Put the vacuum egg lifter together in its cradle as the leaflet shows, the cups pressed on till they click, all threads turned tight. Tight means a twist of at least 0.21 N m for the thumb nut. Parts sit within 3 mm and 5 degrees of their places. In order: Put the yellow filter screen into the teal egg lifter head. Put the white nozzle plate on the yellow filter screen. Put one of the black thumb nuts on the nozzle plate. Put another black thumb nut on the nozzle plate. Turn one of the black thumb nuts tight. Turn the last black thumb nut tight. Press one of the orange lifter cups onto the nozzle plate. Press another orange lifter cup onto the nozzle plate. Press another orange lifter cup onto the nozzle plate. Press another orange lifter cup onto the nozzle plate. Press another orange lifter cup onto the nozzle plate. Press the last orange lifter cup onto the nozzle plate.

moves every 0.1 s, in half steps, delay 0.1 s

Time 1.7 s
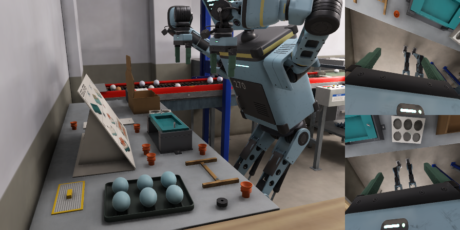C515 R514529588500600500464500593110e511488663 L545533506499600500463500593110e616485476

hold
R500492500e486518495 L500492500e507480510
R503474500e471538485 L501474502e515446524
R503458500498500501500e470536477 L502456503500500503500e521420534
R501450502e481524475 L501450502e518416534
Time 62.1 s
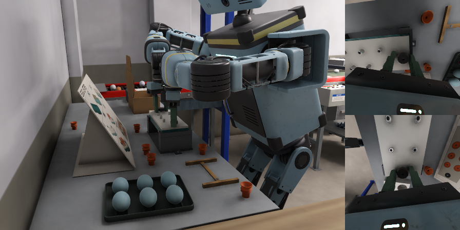C515 R488577546500600500420500439035e484496618 L500577496500600501512501401036e523525422

R500500500500396500500 L500500500499394498500
R500500500501394502500 L501502502499394498500
R500500500500392500500e498508501 L500502500500394500500
R500500500500394500500 L500498500500394500500
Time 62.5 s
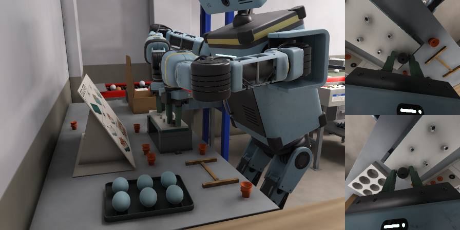C515 R488577546500600500477500403035e484497619 L500577496500600501573500431036e523526423

R500500500498394501500 L502500499500392500500e500502500
R500500500498392501500e501504504 L500500500499392498500
R500500500500394500500 L500500500499394498500
R500500500501394502500 L500500500500394500500
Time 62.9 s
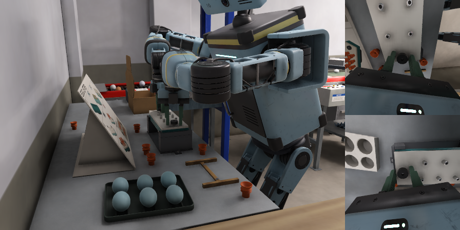C515 R488577546500600499561500421035e484498619 L500576496500600500599500513036e523527423

R500502500501394502500e498504501 L500502500500394500500
R500500500500394500500 L500500500500394500500
R500500500500392500500 L500500500502394499500e500502500
R500498500500394500500 L500498500500394500500
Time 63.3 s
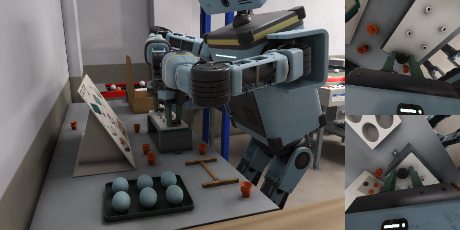C515 R488577546500600500599500487035e483500620 L500577496500600501561500579036e523529423

R500500500500394500500e500502500 L500500500499392498500
R500500500500394500500 L500500500500394497500
R500500500501392502500 L500500500502392499500
R500502500501392502500e499504498 L500500500500392500500
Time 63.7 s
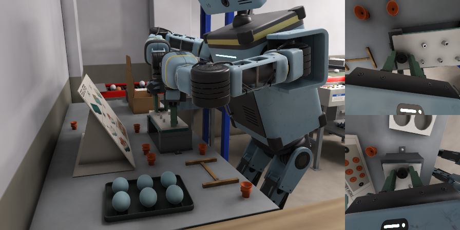C515 R488577546500600500579500562035e483501620 L500577496500600501486499599036e523530423

R500500500500392500500 L500500500499392498500
R500498500500392500500 L500500500499392498500
R500500500500394500464e500504500 L500502500500394500464e500504500
R500500500500394500500 L500500500500396500500
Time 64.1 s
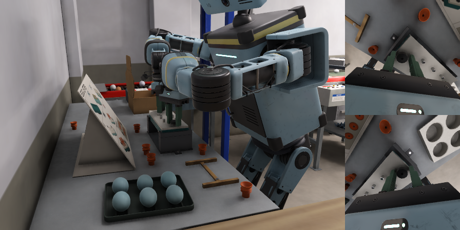C515 R488577546500600500511500599035e483502620 L500577496500600501419500559036e523532423

R500500500500408500500 L500498500500408500500
R501500502500480500500 L498500501500480500500
R501500502502560499500e500490497 L498500501500560500500
R501500502502600499500 L498500501501600502500
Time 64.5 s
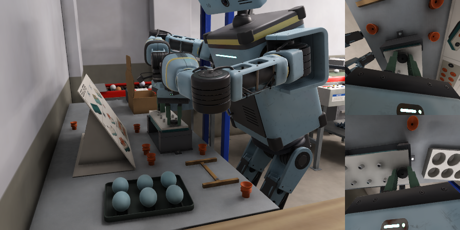C515 R488577546500600499475501597027e483502620 L500577496500600501404500527027e523532423

R501500502500608500500 L498500501501608502500
R501500502500608500500e500494497 L498500501501610502500e497488500
R501500502502608499500 L498500501501608502500
R501500502500608500500 L497500502501608502500
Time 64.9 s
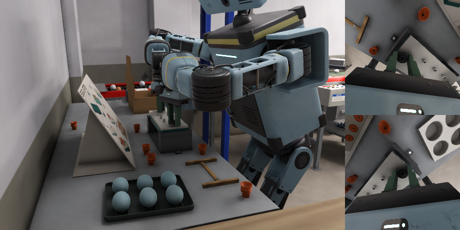C515 R488577546500600500542500591027e483501620 L500577496500600500443500582027e523531423

R501500502499606498500e502492496 L497500502501608502500
R501500502499606498500 L497500502501610502500
R501500502499606498500 L498500504501610502500e500490497
R501500502499608498500 L498500504503610500500
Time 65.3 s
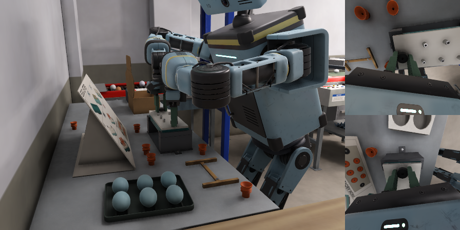C515 R488577546500600500597500524027e483500620 L500577496500600500528500596027e523529423

R501500502499606498500e502494499 L498500504503608500500
R501500502499606498500 L498500504503608500500
R501500502499608498500 L498500504503608500500
R501500502499608498500e502490496 L498500504503610500500
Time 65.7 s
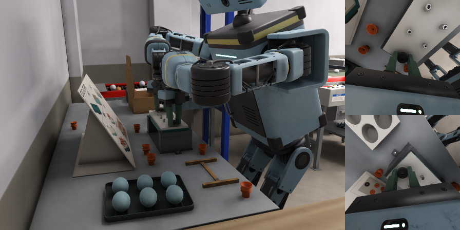C515 R488577546500600500585500448027e483499619 L500577496500600499588500548027e523528423

R501500502499608498500 L499500506503610500500e500490497
R501500502499608498500 L499500506503610500500
R501500502499608498500 L499500506503610500500
R501500502499608498500 L499500506503610500500
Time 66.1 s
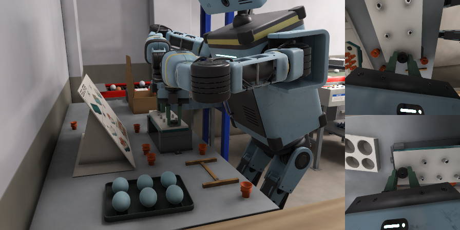C515 R488577546500600500532501405027e484497619 L500577496500600500598500481027e523526423

R500500500497608500500e502492503 L499500506502610499500
R500500500497608500500 L501500504502610499500
R500500500497608500500 L501500504502610499500
R500500500497608500500e503492500 L501500504502610499500e500492500
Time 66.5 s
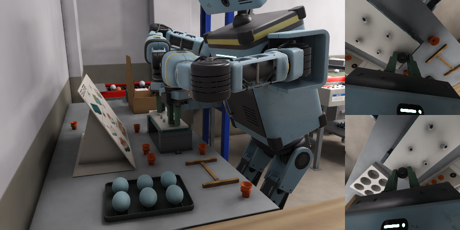C515 R488577546500600501446501416027e484496618 L500577496500600500546500411027e523526423

R500500500497600500500 L500500503502602499500
R500500500498564501500 L500500503502566499500
hold
hold
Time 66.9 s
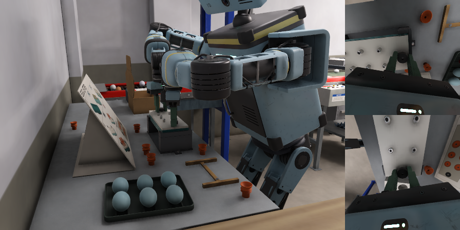C515 R488577546500600500409501459027e484495618 L500577496500600500490500401027e523525423

hold
R501500502498498501510 L500500503502500499510
R500500500498490501509 L500500503502492499509
R498500501498454501500 L501500502500454500500
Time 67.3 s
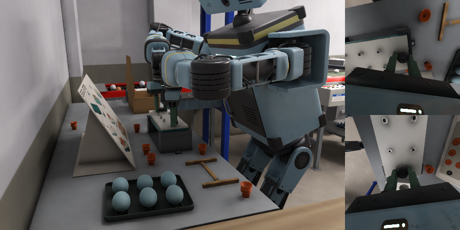C515 R488577546500600500409501459035e484495618 L500577496500600500490500401034e523525423

R498500501500416500500e500502500 L502500499500416500500
R500500500500398500500 L500500500500398500500e500500497
R500500497501394502500 L500500500500394500500
R500500500501394502500 L500500500500394500500
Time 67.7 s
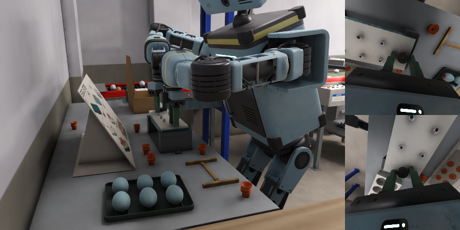C515 R488577546500600500449500414036e484496618 L500577496500600501549501413036e523525423

R500500500500392500500e499506506 L500500500502392499500
R500500500500394500500 L500500500499394498500
R500500500500394500500 L500500500499394498500
R501502502500394500500e500506503 L500502500499394498500e497504500
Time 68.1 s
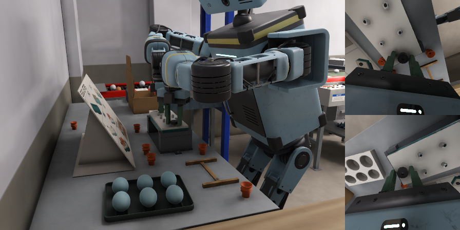C515 R488577546500600500516500401036e484497619 L500577496500600501593501464036e523526423

R500500500500394500500 L500498500500394500500
R500498500500394500500 L500498500500394500500
R500498500500394500500e500504500 L500498500500394500500
R500500500500394500500 L500502500499394498500
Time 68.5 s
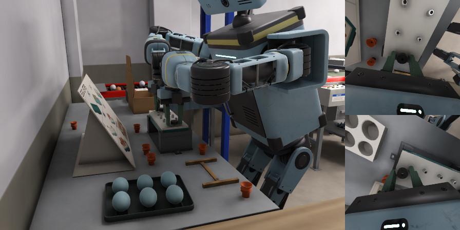C515 R488577546500600500581500442036e483499619 L500577496500600501591500541036e523527423

R500500500500394500500 L500500500500394500500
R500502500500392500500e500504503 L500502500500392500500e500504500
R500500500498392501500 L500500500502392499500
R500500500498394501500 L500500500502394499500
